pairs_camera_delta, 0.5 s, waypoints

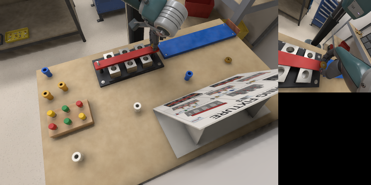R 65 -204 618, 0 46 89, -6 -89 46, 22, tips 16 29 124, 24 65 125, 7 67 126, -10 40 63, -21 39 56. Base. Camera 1386, 0 -46 -89

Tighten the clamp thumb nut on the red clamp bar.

position x=+0 y=-1 z=+1 rotation rx=-0.3 ry=+25.8 rz=+50.0 grip=-15 thumb thumb_x=+1 thumb_y=+21 thumb_z=-7 index index_x=-2 index_y=-8 index_z=-3 middle middle_x=-1 middle_y=-12 middle_z=-5 ring ring_x=+0 ring_y=+0 ring_z=-5 little little_x=+0 little_y=+1 little_z=-4 | base forward=+0 left=+0 turn_left=+0.0
